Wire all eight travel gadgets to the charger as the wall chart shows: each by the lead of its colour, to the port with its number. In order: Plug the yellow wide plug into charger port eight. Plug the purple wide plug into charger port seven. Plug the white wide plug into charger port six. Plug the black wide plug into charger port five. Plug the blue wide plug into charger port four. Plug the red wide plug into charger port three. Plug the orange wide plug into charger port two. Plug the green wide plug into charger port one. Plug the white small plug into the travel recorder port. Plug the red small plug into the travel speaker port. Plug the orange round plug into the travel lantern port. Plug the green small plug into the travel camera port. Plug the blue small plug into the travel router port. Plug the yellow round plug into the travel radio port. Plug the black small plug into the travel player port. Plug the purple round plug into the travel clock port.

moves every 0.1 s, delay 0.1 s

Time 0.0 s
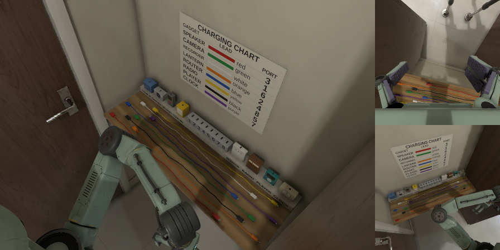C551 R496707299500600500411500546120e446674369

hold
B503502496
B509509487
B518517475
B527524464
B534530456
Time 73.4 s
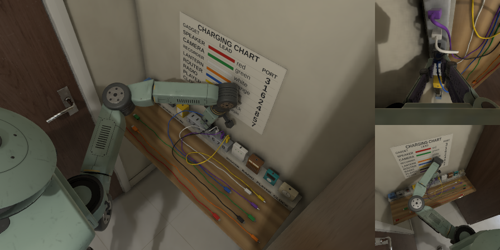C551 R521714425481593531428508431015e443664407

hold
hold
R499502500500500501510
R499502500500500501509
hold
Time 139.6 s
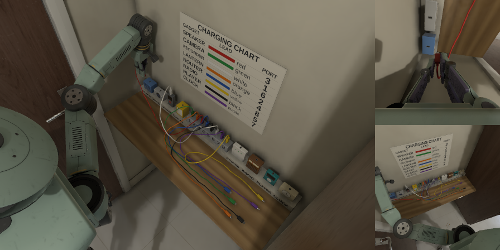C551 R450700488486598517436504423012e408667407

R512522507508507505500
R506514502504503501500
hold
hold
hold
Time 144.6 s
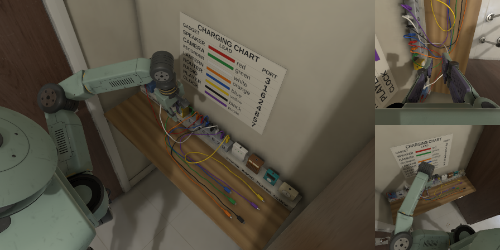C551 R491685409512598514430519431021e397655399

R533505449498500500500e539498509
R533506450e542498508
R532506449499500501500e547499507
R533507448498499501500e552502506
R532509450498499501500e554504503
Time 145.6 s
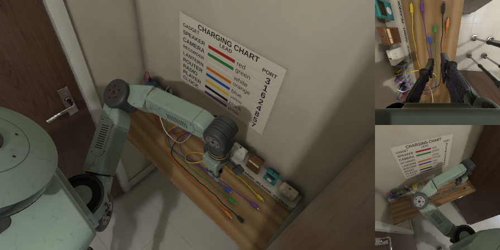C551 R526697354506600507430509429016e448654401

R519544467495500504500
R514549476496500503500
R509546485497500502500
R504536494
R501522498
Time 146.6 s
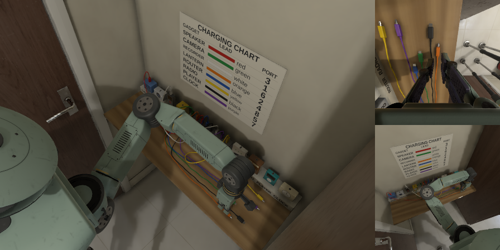C551 R535724340499600500430500429016e468669400

R500516500499504499500
R499517501500504499500
R499515501500503500500
R500513500
R500511500
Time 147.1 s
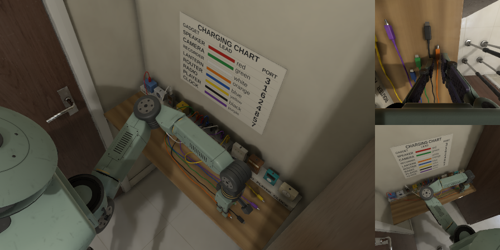C551 R535732340500600499426500433016e468673402

R500506500
R500502500500500500493
hold
hold
hold
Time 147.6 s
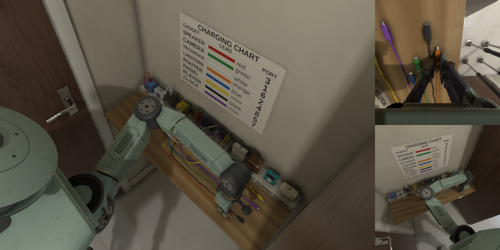C551 R535734340500600499426500433010e468675402

R499501499500500500497
hold
R499499500
R499490500500499501500
R500480503500496501500
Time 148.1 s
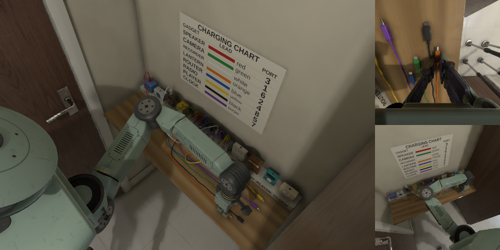C551 R535733340500600500426500433009e468674402

R502482512500483501500
R504491520500469501500
R506497524500462502500
R507498523500460503500
R509499523500458502500
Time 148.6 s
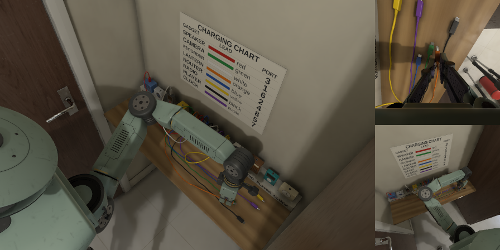C551 R536727349498600499466498406009e464669402

R511500522500459502500
R513499522500459502500
R515499522500459502500e504505500
R517500523500460502500e506513502
R517502523500463502500e506508500
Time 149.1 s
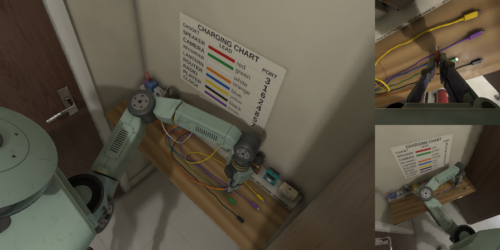C551 R542727360495600496536498407009e463666401

R514507518501474502500
R510512512501486501500
R506510506
R502503502500499499500
hold
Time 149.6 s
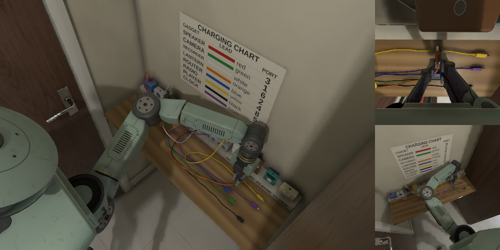C551 R549731369494600494571500429009e467670401

hold
R503501503
R507501506501500501500
R507501506
R505501505
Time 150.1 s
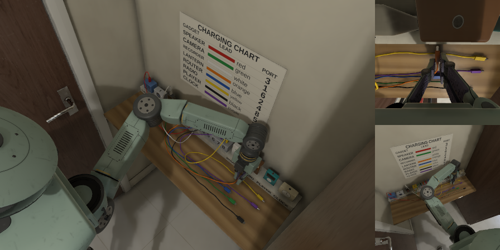C551 R551731371494600495571500429009e467670401

R503499503
R502496502
R502494502501500499500
R503492502501500498500
R503491503502500498500
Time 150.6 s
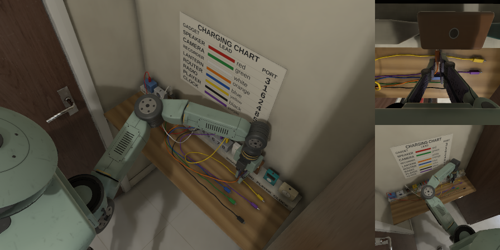C551 R552729371494600495571501429009e469670400

R504491504503500497500
R505491505504500496500
R506490507505500495500
R506492507506500494500e495496501
R506494506506500493500e495501503
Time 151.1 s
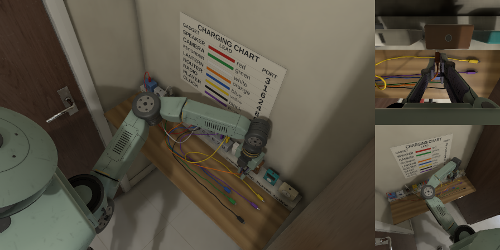C551 R554725374500600501570501429010e468667399

R504496504e497504503
R501496501501499498495e499505503
R496490497
R489480492501498499500
R482465488500493500500
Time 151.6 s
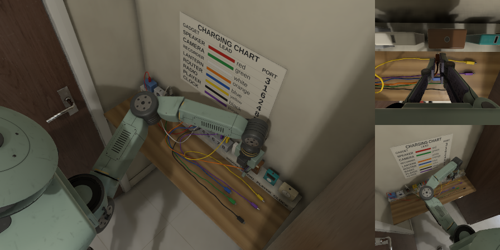C551 R553721374505600505571500430009e466667401

R477455488499489501500e486479497
R469454494499486499500e479489504
R460457502500484498500e468490508
R453465512501483497500
R450473517501483496500
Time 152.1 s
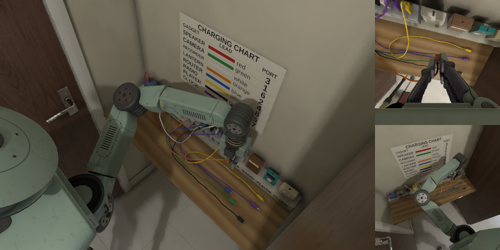C551 R539700370507600507584498446009e454659402

R449479524501482496500
R450484529500480497500
R452489535499478497500
R455492539499477498500e447506501
R458496543498477498500
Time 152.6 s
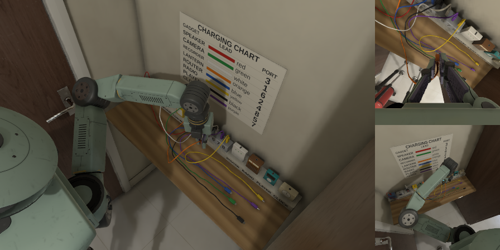C551 R510688386512599512598490483009e423654404

R461500545497476498500
R464501550495475498500
R470502554494475499500
R481505560492474500500
R493508562490476501500
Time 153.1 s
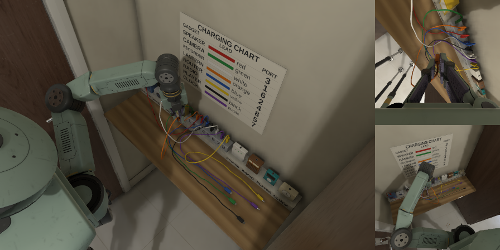C551 R490688412511599508595487530009e400659402

R502511565488477501500
R509513564487478500500
R512520557486481493500
R512527547486484486500
R508528530491490487500
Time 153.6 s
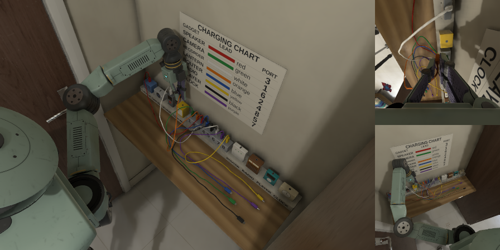C551 R492697445518597486574496567009e410666407

R505523513496495492500
R503513504499498496500
hold
hold
hold
R500502500
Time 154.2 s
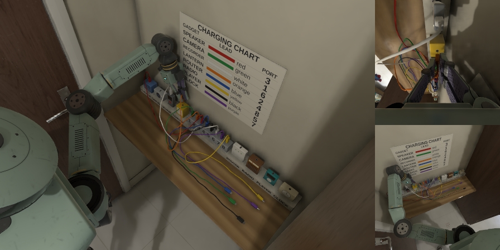C551 R494705451529594481569493572009e408675410

R500505500499500499500
R500505500
R500504500
R500503500
R500504500
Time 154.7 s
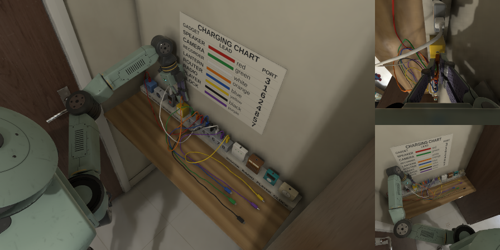C551 R494707451530593481569493572009e408677410

R500505500
R500506500
R501510500
R502514500
R502515500
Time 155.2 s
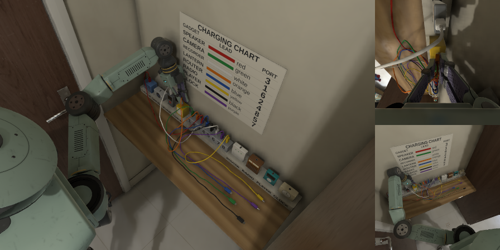C551 R494708451531593481568492572009e407678410

R501517500
R502515499
R503516499
hold
R502515499
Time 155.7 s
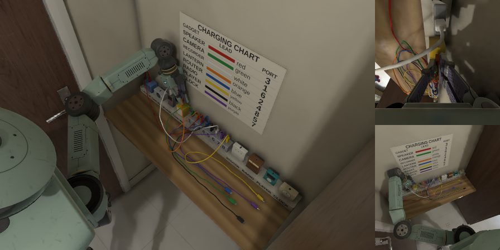C551 R494709451531593482568491573009e406679411

R501509500
R500504500
R500502500
hold
hold
R500502500499500500510
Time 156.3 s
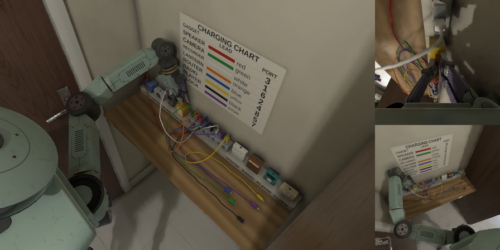C551 R494709451530593481569493572009e407678410

R500502500499500500509
hold
hold
hold
hold
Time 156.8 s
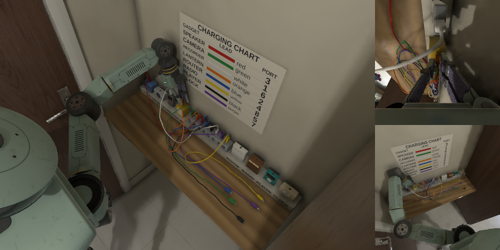C551 R494710451531593480568493573016e407679411

hold
hold
R498494501
R493482502501501501500
R485470499505504502500
R478461494512509504500
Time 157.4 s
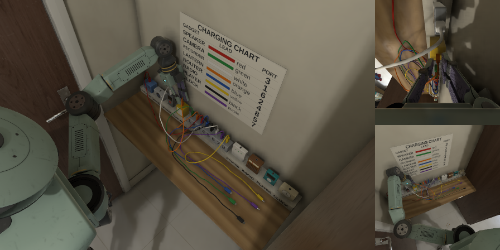C551 R493706452530593480569493572018e407677410

R474459486520516507500
R474460477525523508500
R484466466525530508500
R502480457518535507500
R518491451512539507500
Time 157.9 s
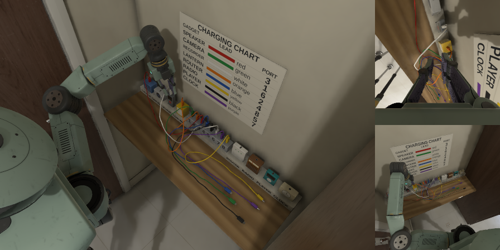C551 R481685441517598509591481538018e396661401

R527498447508541507500
R532501444506543507500
R533502444505543506500
R532503446504542506500
R531503447504542506500e537503510
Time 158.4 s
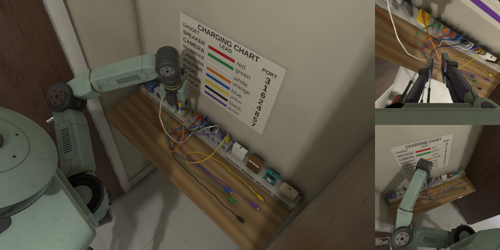C551 R495683413514598515592493461018e403658402

R530504451504542506500
R529505456504541506500
R528506458504542506500
R526507462504543506500
R525509465503542506500
